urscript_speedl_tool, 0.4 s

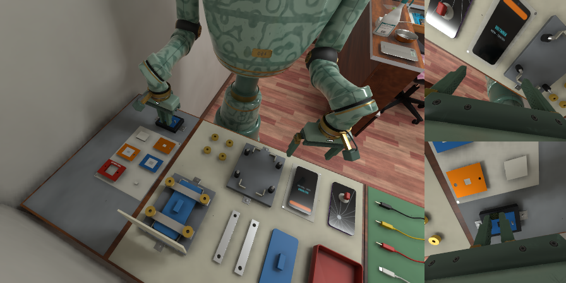R -143 549 477, 0 100 -1, -90 0 44, 17. L 324 498 314, 0 100 0, -100 0 7, 110. Base. Camera 602, 4 82 58, 100 -5 0

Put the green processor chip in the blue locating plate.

speedl(in_tool([-0.065, 0.015, 0.037, 0.00, 0.01, 0.00]), a=5) # right
rq_move(220) # right
speedl(in_tool([0.000, 0.000, 0.000, 0.00, 0.00, 0.00]), a=5) # left
rq_move(0) # left
set_base([0.000, 0.000, 0.000])
